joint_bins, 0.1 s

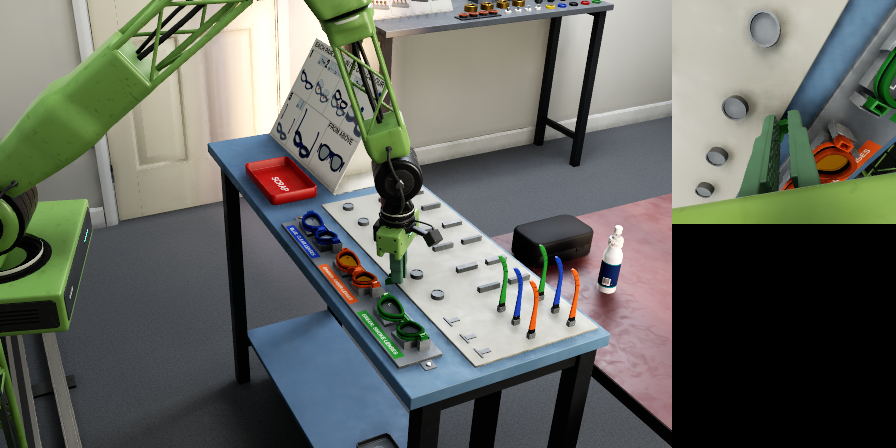R joints 2 45 116 5 15 26, 792 -14 868, 7 2 -100, -53 -84 -6, 11. Torso joints 699. Base. Camera 471 -1256 1705, 14 86 -49, 99 -15 1

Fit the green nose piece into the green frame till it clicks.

131 125 128 130 133 111 17 128 128 128 128
